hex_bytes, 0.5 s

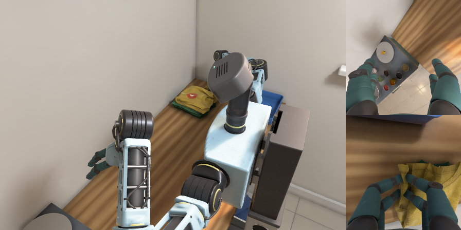R 214 925 1344, -15 97 -19, -48 -24 -84, 0, tips 18 -6 127, 19 10 128, -19 6 128, -19 -9 129. L -185 586 478, -39 91 16, 92 37 16, 112, tips 19 66 131, 19 -66 131, -19 -66 131, -19 67 131. Base. Camera 987, -3 63 77, 100 4 0

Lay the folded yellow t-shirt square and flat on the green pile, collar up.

7FC81B8269E680E7F3FFF800800800800800800800800800800800800800800800800800800000800800800800800800800800800800800800800800800
